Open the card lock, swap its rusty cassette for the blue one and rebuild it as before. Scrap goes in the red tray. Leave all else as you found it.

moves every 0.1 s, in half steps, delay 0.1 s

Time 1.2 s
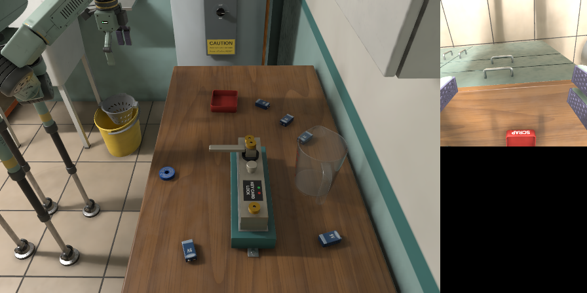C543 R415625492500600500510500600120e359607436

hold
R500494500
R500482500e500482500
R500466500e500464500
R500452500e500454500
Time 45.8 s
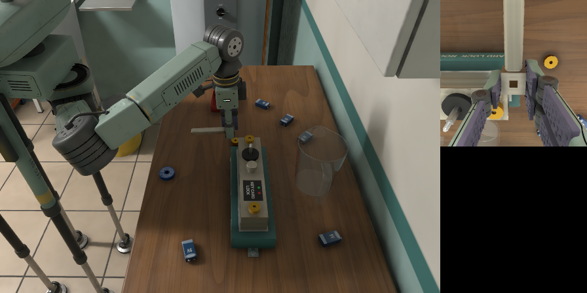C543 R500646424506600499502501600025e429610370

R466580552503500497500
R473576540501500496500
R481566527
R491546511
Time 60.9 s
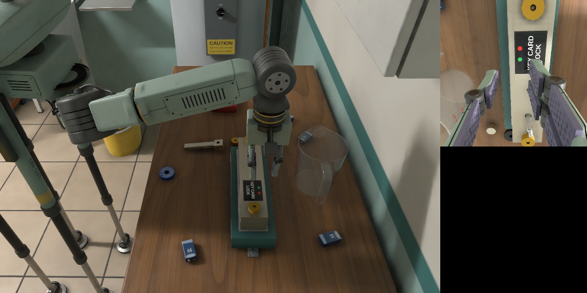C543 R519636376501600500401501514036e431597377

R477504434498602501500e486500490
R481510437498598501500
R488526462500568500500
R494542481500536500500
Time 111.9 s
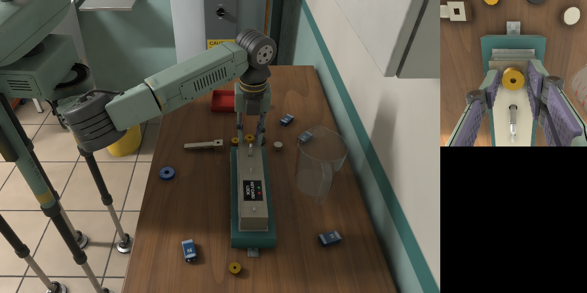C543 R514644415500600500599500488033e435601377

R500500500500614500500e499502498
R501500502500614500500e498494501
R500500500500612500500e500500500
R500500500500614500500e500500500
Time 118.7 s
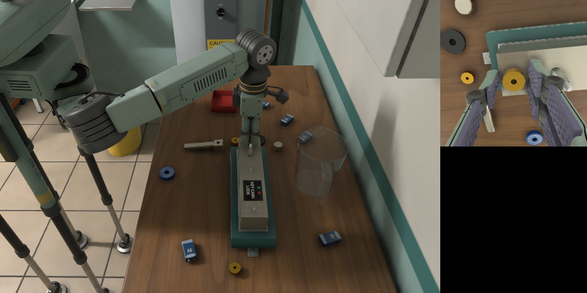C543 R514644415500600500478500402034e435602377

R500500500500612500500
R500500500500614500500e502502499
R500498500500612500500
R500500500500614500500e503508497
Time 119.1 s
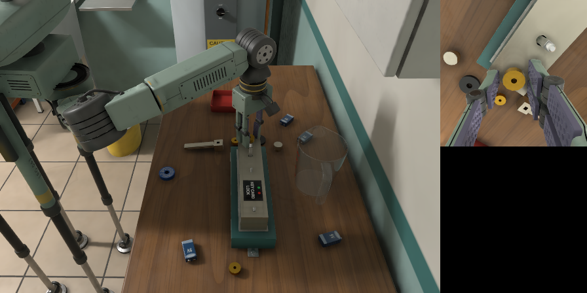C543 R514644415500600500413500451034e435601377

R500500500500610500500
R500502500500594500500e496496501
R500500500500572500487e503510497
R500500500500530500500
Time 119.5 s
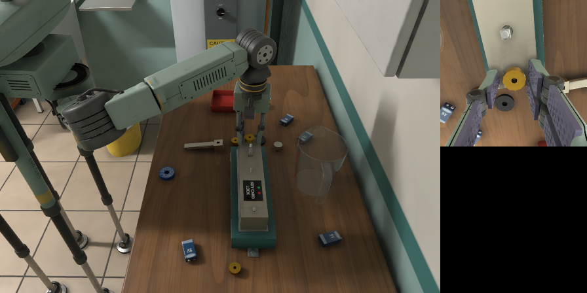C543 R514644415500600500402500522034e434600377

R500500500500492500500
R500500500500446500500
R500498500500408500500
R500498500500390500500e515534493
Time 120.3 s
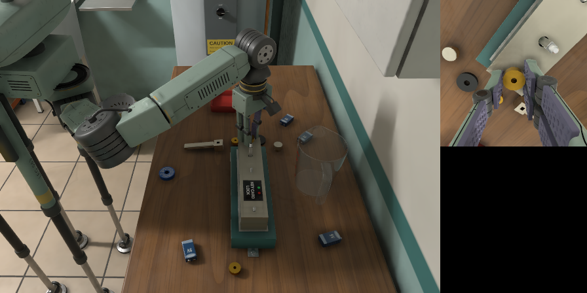C543 R514644415500600500430500429023e438610375

R502498499500388500500
R502498499500386500500e498496501
R502498499500388500500
R502498499499386498500e499502498
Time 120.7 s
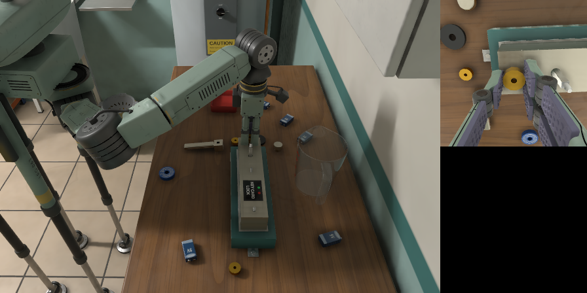C543 R514644415499600500506500400023e439611375

R502498499501388497500e494492500
R502498499502388499500
R503498501500384500500e501498502
R503498501499388498500e498494501
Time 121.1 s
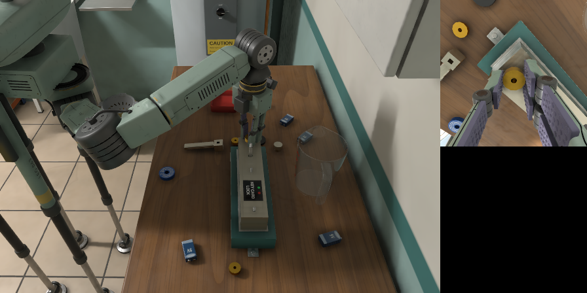C543 R514644415499600500577500437023e439611375

R503498501501386497500
R503498501500386500500e498496501
R503498501500386500500
R503498501500386500500e500502500
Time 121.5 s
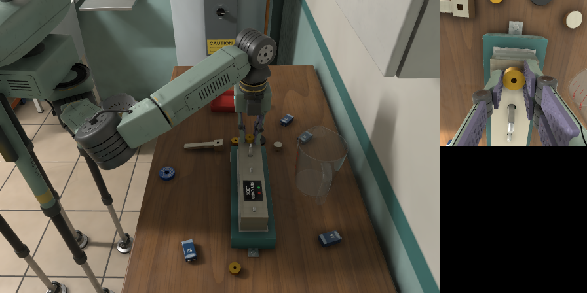C543 R514644415500600500599500515023e439611375

R501498502502384499500e496492501
R501500502502386499500
R501500502500386500500e498498501
R501500502500386500500e499492503
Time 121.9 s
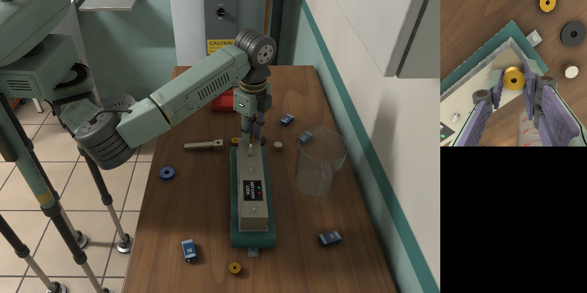C543 R514643415500600500555500583023e439611375

R500500500500390500500
R500498500500412500500
R500498500500436500500
R500498500500456500500
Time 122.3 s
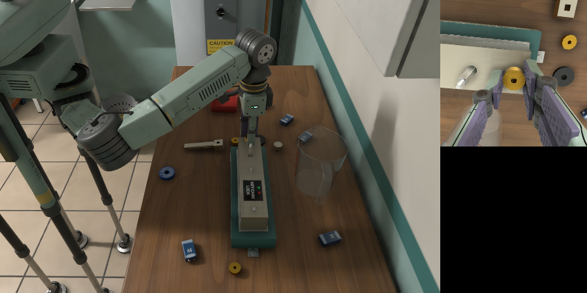C543 R514643415500600500486500599023e439612375

R500496500500472500500
R500498500500486500500
hold
hold
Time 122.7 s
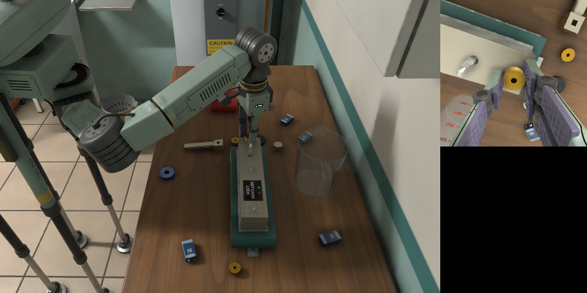C543 R514643415500600500469500595023e440613375

hold
R500482500
R499466504500504500500
R498466520500524500500
R495478537500548500500
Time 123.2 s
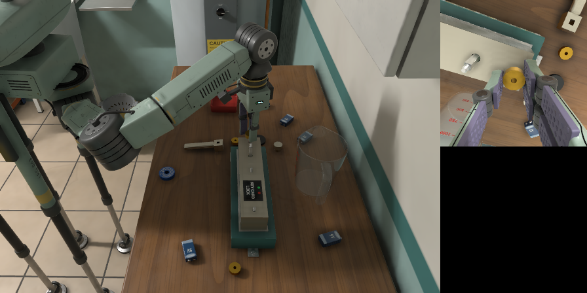C543 R514639416500600500470500595023e440611376

R491502559500572500500
R489524572500588500500
R489544572500596500500
R490552570502598499500e505480515
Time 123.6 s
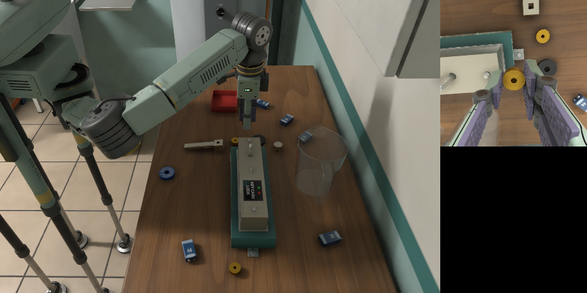C543 R513639427500600499519500598023e442607379

R490558568502600499500
R491558566502598499500e521508512
R491560566502600499500e526520511
R492564561502598499500e532534509
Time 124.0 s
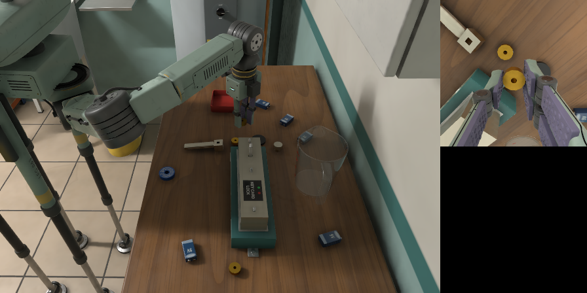C543 R510651442500600499579500562023e444604382

R492562549502584499500e528530508
R495558531502566499500e516518505
R496544516500538500500
R499528504500514500500
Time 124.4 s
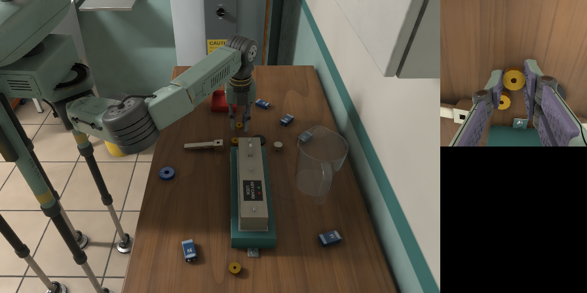C543 R509664452500600500600500505023e449610384

R500512500
hold
R500500500
hold
R500500500500500500513
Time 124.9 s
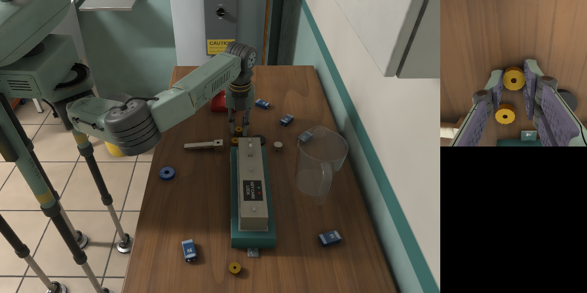C543 R509668453500600500600500499023e450611384

hold
hold
hold
R500496500
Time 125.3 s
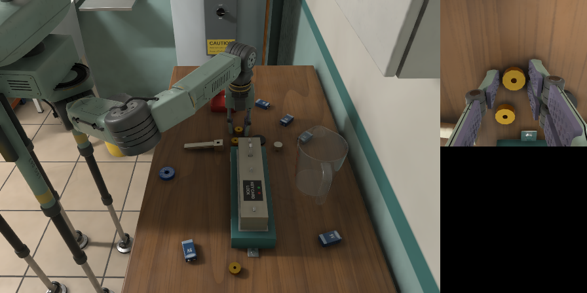C543 R509668453500600500600500499037e450611384

R500480500
R501462497500500500539
R502446485
R502438466
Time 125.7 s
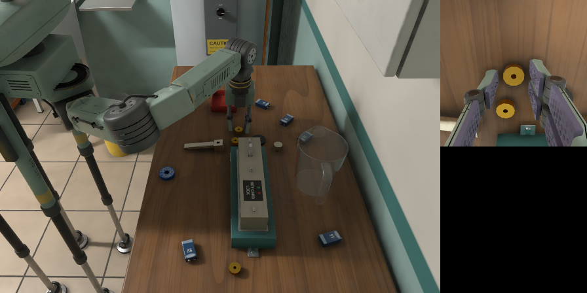C543 R509664453500600500600500499036e449609385

R503436443
R506436425
R508436416
R506436412
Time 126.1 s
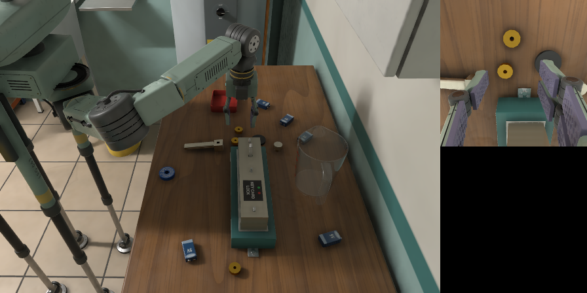C543 R510651441500600500600500499064e443605381

R506440412
R506442410
R508446410
R508454403
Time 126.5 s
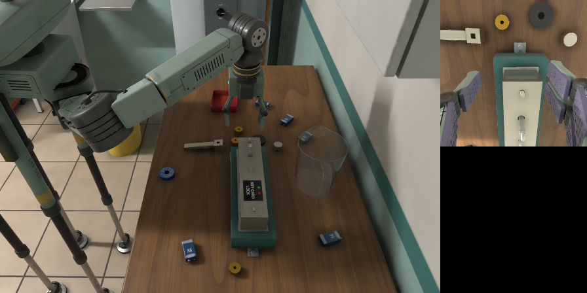C543 R511637422500600500600500499075e436602378

R508472397
R507494395
R509524401
R509546414
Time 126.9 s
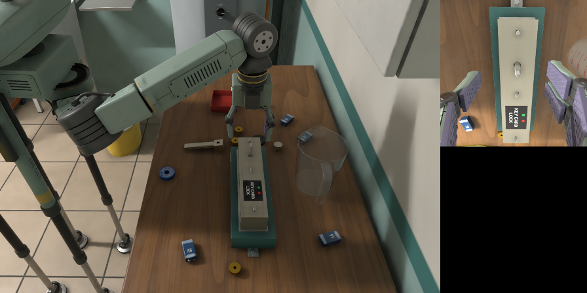C543 R513631401500600500600500499075e432602375

R505558440
R501558470
R501556489
R501552497
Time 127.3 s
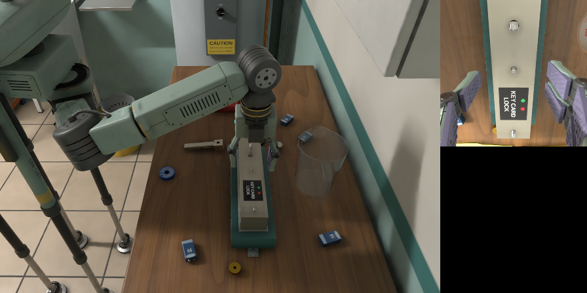C543 R514642388500600500600500499075e430608370

R500542500
R501530502500498500475
hold
R500504500500502500500
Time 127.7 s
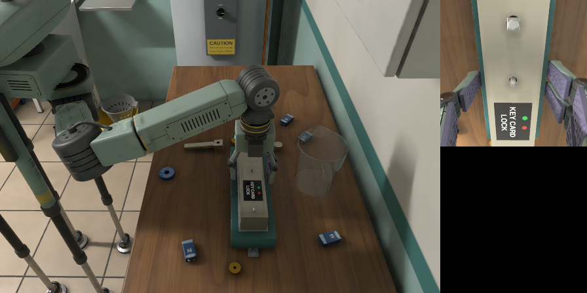C543 R514651387500600500600500499075e429613368

hold
R500500500
hold
hold
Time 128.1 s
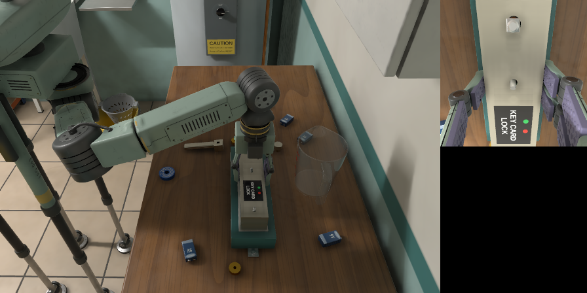C543 R514651387500600500600500499059e429613368

hold
hold
R500482500
R500460500
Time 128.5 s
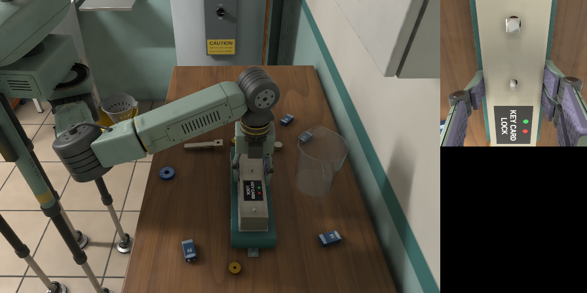C543 R514651387500600500600500499058e429613368

R500442500
R500436500
R501434502
R498434501
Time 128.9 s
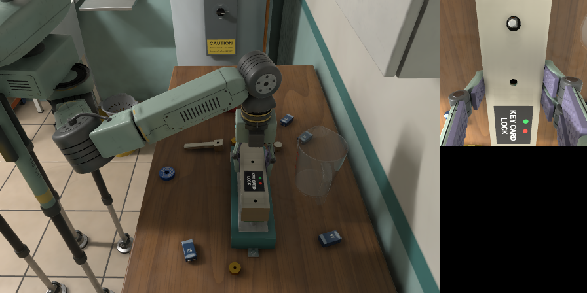C543 R514641387500600500600500498058e430608371

R498434501
R497438499
R486450494
R466468485
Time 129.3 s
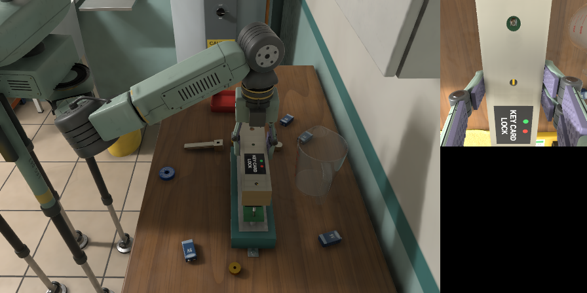C543 R514628387500600500600500499058e432602375

R440500475
R420528466
R411546463
R409554463
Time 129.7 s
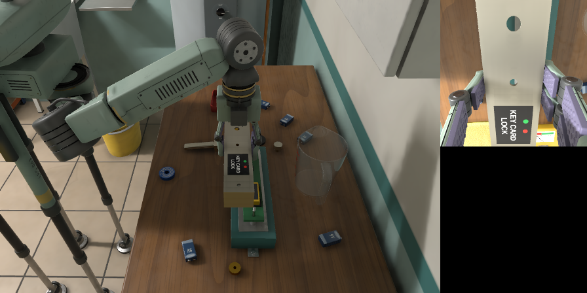C543 R503627382501600499600499499058e420602369

R412558464
R414558464e403532471
R414558464e393510487
R412560464e393510493
